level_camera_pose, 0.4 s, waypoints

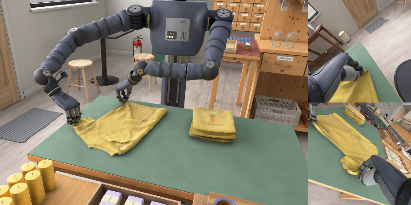R -332 552 974, 7 100 2, 92 -6 -39, 0, tips 12 49 120, 17 61 126, 3 54 124, -12 52 122, -28 54 109. L -130 558 1208, 6 100 7, 95 -3 -32, 0, tips 14 -46 124, 22 -49 125, 4 -53 127, -12 -47 122, -28 -49 109. Base. Camera 583, 1 43 91, 100 -3 0
R417638493507600502592494461000t500500500i500500500m500500500r500500500l500500500 L468640552506600507595497468000t500500500i500500500m500500500r500500500l500500500 B500500500

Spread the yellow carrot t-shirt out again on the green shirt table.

R417636493t507523487i503476491m501493497r500499500 L468638552t506466480i497520490m500513493
